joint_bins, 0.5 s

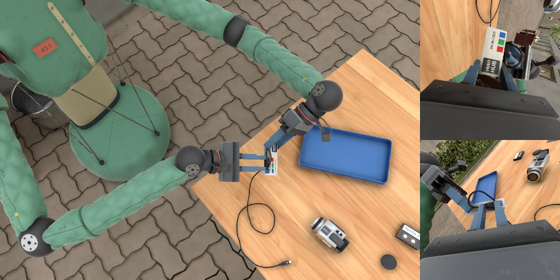R joints 63 26 -68 102 -146 40 -128, 878 132 146, 65 67 -36, 61 -74 -29, 21. L joints 50 30 -26 80 -77 100 21, 867 200 136, -22 -82 -53, -19 -50 84, 43. Torso joints 537. Camera 1105 -158 1186, -34 22 -91, 73 67 -11

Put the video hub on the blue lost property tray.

130 129 128 130 128 132 129 0 128 128 128 128 128 128 128 78 128
